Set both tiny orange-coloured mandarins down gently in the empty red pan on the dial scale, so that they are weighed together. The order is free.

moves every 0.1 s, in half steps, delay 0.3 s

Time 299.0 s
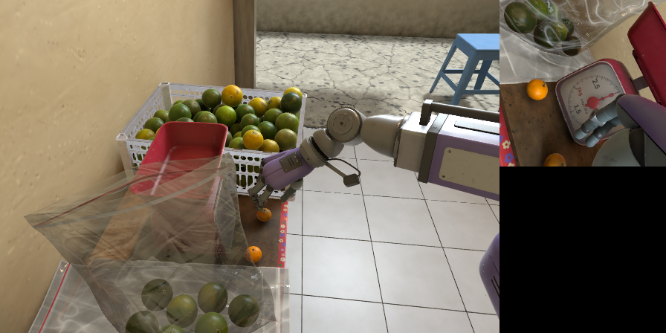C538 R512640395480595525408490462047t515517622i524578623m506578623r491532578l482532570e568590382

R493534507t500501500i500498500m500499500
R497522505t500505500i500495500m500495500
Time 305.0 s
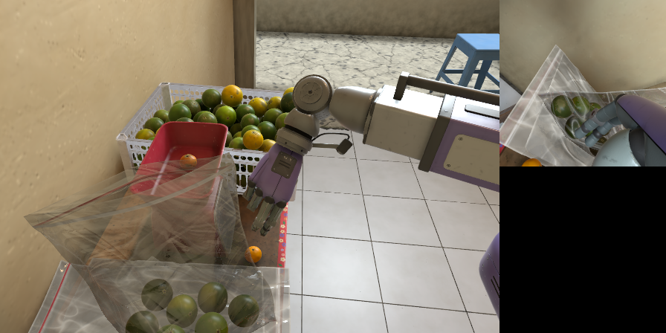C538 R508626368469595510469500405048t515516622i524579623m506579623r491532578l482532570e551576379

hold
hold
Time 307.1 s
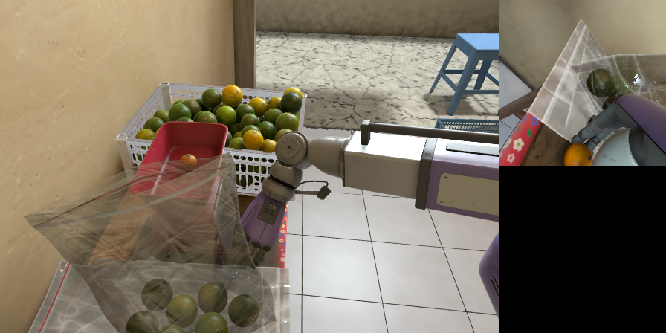C538 R503652369469595510470500405029t515524622i524566623m506568623r491532578l482532570e545599380

R507414497r500499496l501500497
R504396501500498500500r500499496
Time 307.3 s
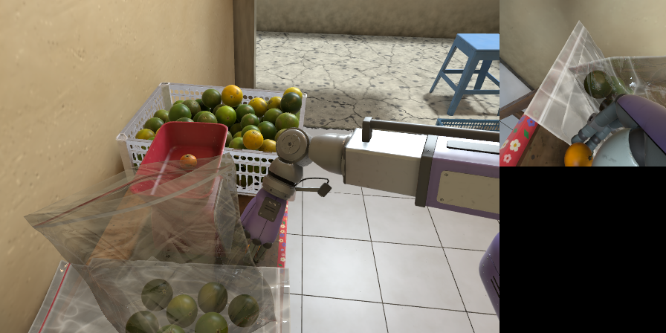C538 R503650369469595510470500405028t515525622i524566623m506568622r491531575l483531566e545598380

R501382503r500499496l501500498
R494376506
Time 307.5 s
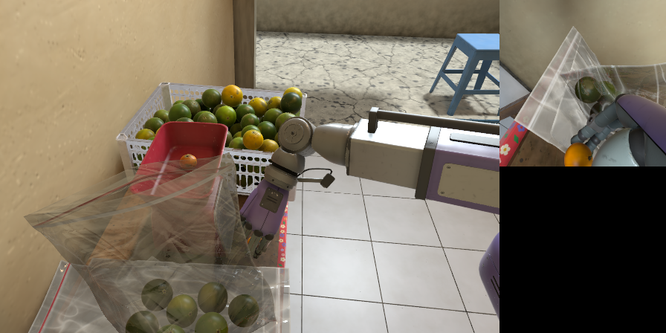C538 R504643369469595510470500405027t515524622i524566623m506567623r492530573l483531564e546592380

R486370507499498502500
R476370511r500500497
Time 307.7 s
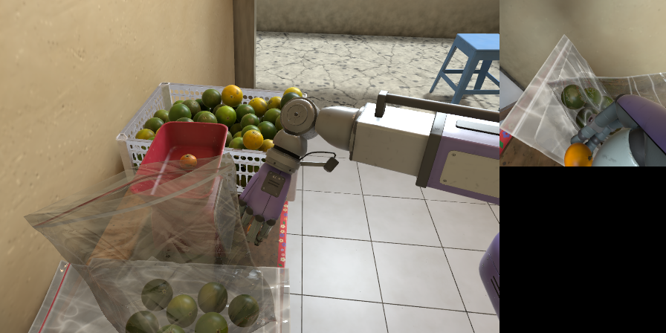C538 R504632369469595510470500404027t515524622i524566623m506567623r492530571l483531563e546584379

R466376511
R455390514
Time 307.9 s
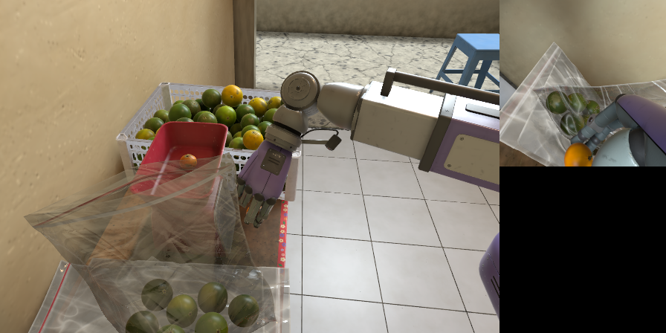C538 R503620369469595510471500404027t515524622i524566623m506567623r492529570l483531562e546574380

R442412515499500502500
R431438517501500503500
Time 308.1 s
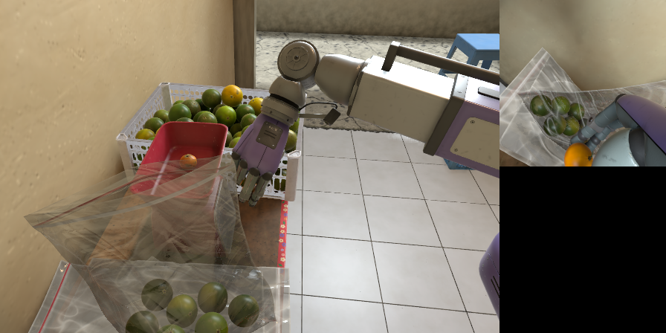C538 R501607370469595509471500404027t515524622i524566623m506567623r492529569l483531561e544564381

R425474516
R418506516501500503500
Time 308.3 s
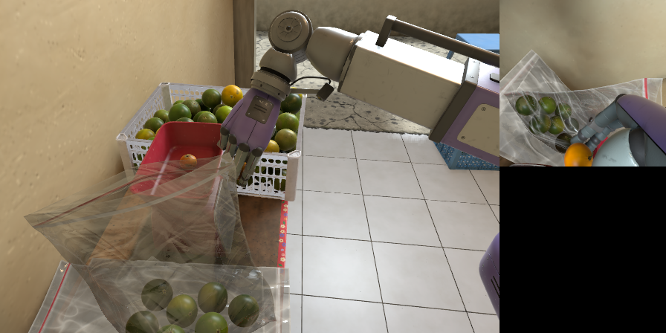C538 R496597372469595509471500404027t515524622i524566623m506567623r492529569l483531561e540555383

R424532515
R435550512501500503500
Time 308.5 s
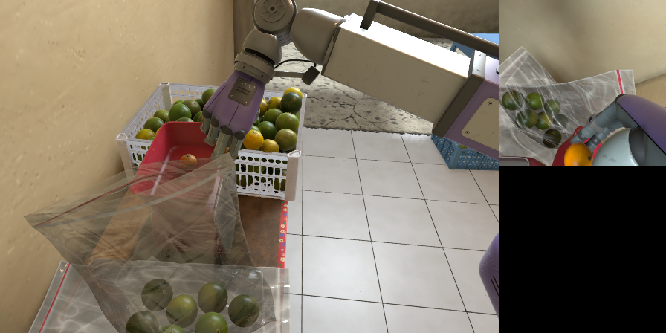C538 R489592373468594509472500404027t515524622i524566623m506567623r492529569l483531561e533549384

R456556509
R475552505
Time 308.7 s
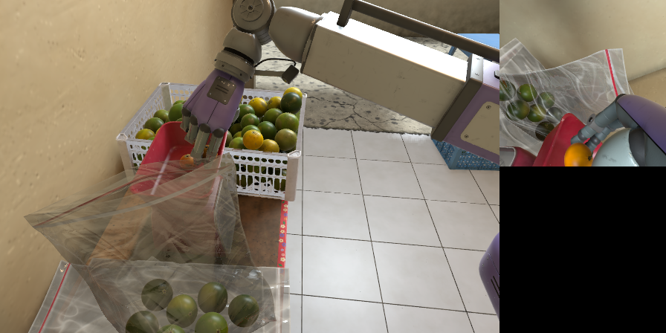C538 R480594375468594509472500404027t515524622i524566623m506567623r492529569l483531561e525549386

R489544502
R497536501
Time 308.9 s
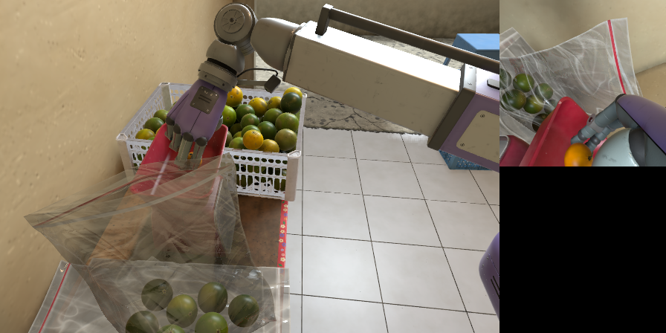C538 R474599376468594509472500404027t515524622i524566623m506567623r492529569l483531561e519553388

R503528499
R503518499
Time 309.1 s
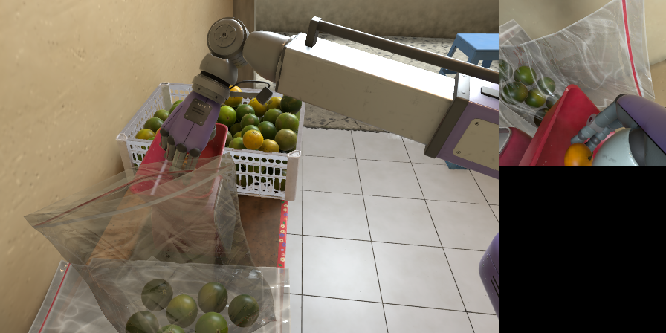C538 R472604376467594509472500404027t515524622i524566623m506567623r492529569l483531561e516558388

R502508501t500504500i499498500m500498500r500500499
R502504501t499500500i499500500m500501500r500500501l499500500
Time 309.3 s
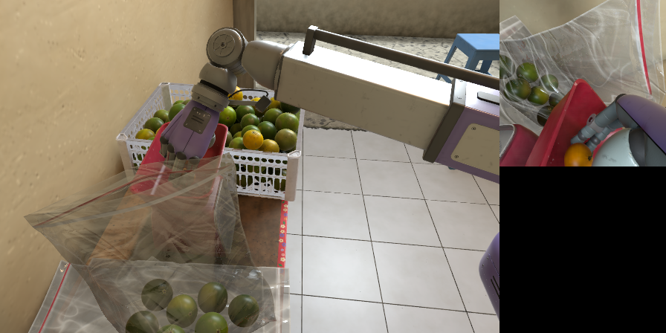C538 R472608376467594509472500404027t515524622i524566623m506567623r492529569l483531561e515561388

Rt500499500i500501500r499500500l499500500
Rr500500499l501500500
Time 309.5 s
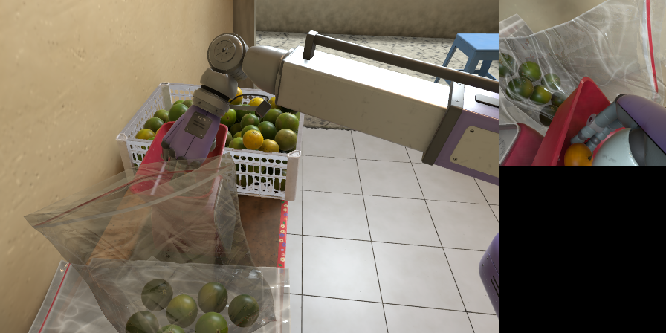C538 R472609376467594510472500404027t515524622i524566623m506567623r492529569l483531561e516563388

Rt501500500i501502500m500501500r500500499l501500500
Rt500499500m500502500
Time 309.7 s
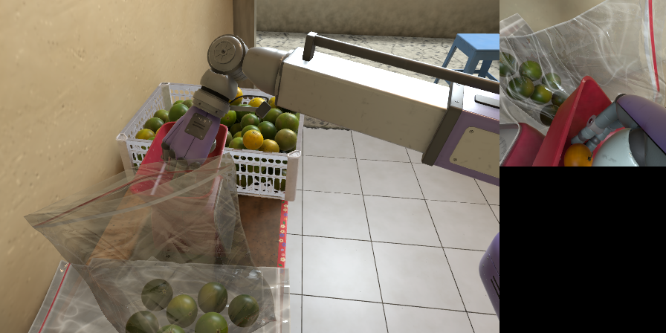C538 R472610376467594510472500404029t514523622i524566623m506568623r492529569l483530561e516563388

Rt500495500i500506500m500505500r500500501l500500501
Rt500492500i500513500m500509500r500501503l500501505
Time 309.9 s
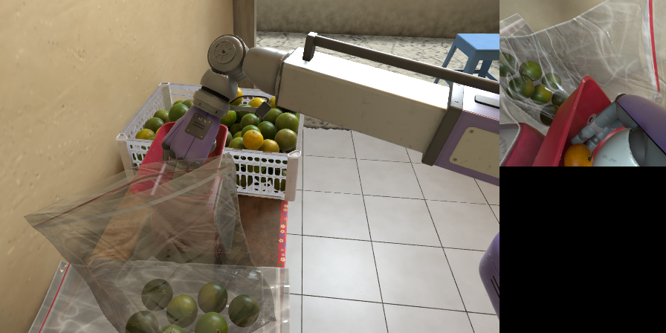C538 R472610376467594509472500404030t515522622i524566623m506569623r492529569l483530561e516563388

Ri500516499r500500505l500501506
R501486498t500497500i499514499r500500505l500501505
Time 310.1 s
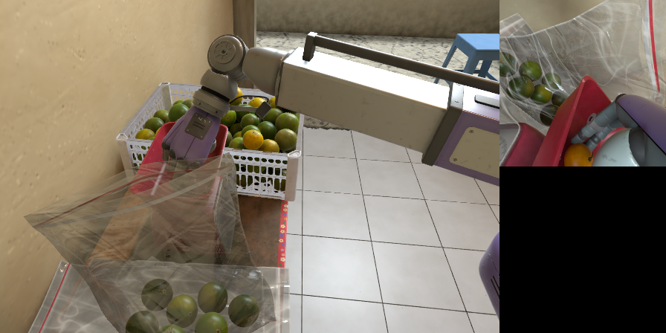C538 R472610376467594509472500404032t515522622i524567623m506570623r492529569l483530561e516563388

R504470498502500501500t500501500i499509499r499501504l500502504
R507450497i499500500l500501502
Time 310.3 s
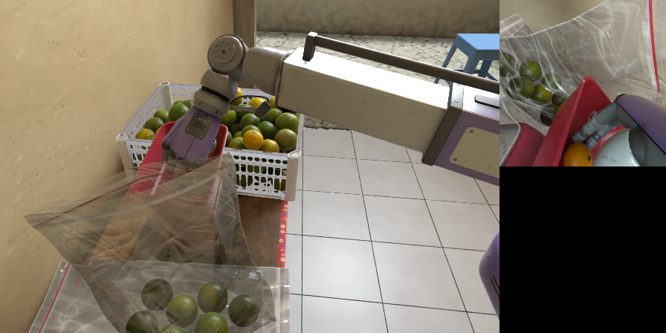C538 R472610376467594509472500404043t515517622i524574623m506575623r492530571l483531563e516563388

R511436498t500499500m500502500r499501502l500501502
R518422495t500495500i500499501m500505500r500501502l500500502
